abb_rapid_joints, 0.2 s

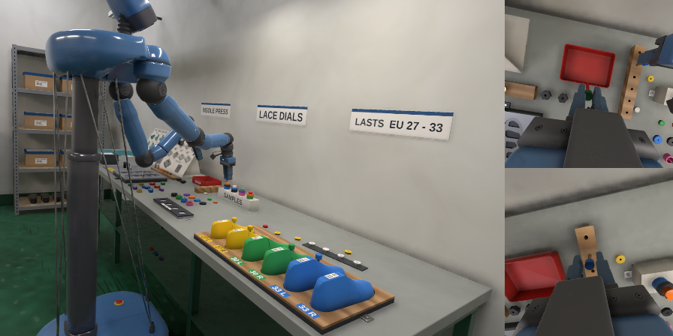R joints -29 53 40 -4 -86 30, 661 94 81, 14 0 -99, 0 -100 0, 28. L joints 4 16 121 0 -113 -4, 548 251 174, 41 3 -91, 1 -100 -3, 16. Torso joints 696. Base. Camera -380 -1532 436, 59 79 -15, 81 -58 9
T_ROB_R: MoveAbsJ [-29.4,53.2,39.9,-3.8,-86.2,29.6], vmax, fine, tool0;
T_ROB_R: g_MoveTo 28.4;
T_ROB_L: MoveAbsJ [4.2,15.6,121.4,-0.3,-112.7,-4.1], vmax, fine, tool0;
T_ROB_L: g_MoveTo 16.3;
Set_torso [695.7];
Set_base [0.0,0.0,0.0];

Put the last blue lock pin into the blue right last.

T_ROB_R: MoveAbsJ [-29.4,52.7,40.8,-4.0,-86.4,29.6], vmax, fine, tool0;
T_ROB_L: g_MoveTo 0.3;
Set_base [0.0,0.1,0.0];
